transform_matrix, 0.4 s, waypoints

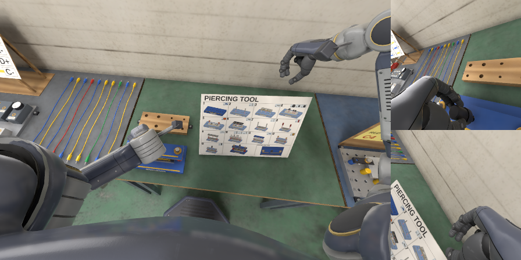R 513 -219 394, 0 0 -100, 87 50 0, 17, tips 15 31 125, 23 63 125, 6 63 125, -10 40 66, -21 39 60. L 328 215 176, 0 0 -100, -71 -71 0, 17, tips 15 -29 124, 24 -61 126, 6 -62 125, -11 -43 56, -22 -42 51. Base. Head 8 62. Camera 97 9 764, 46 7 -88, 14 -99 0
right matrix: -0.499 0.867 -0.004 0.513 0.867 0.499 0.003 -0.219 0.004 -0.002 -1.000 0.394; gripper: 0.017; thumb: 0.015 0.031 0.125; index: 0.023 0.063 0.125; middle: 0.006 0.063 0.125; ring: -0.010 0.040 0.066; little: -0.021 0.039 0.060
left matrix: 0.708 -0.706 -0.005 0.328 -0.706 -0.708 0.002 0.215 -0.004 0.002 -1.000 0.176; gripper: 0.017; thumb: 0.015 -0.029 0.124; index: 0.024 -0.061 0.126; middle: 0.006 -0.062 0.125; ring: -0.011 -0.043 0.056; little: -0.022 -0.042 0.051
base: 0.000 0.000 0.000
head: 0.139 1.081

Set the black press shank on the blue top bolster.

right matrix: -0.499 0.867 -0.004 0.513 0.867 0.499 0.002 -0.219 0.004 -0.002 -1.000 0.394; index: 0.024 0.062 0.126
left matrix: 0.708 -0.706 -0.004 0.328 -0.706 -0.708 0.001 0.216 -0.004 0.002 -1.000 0.172; gripper: 0.002; thumb: 0.017 -0.045 0.120; index: 0.023 -0.053 0.123; middle: 0.005 -0.055 0.122; ring: -0.010 -0.043 0.056
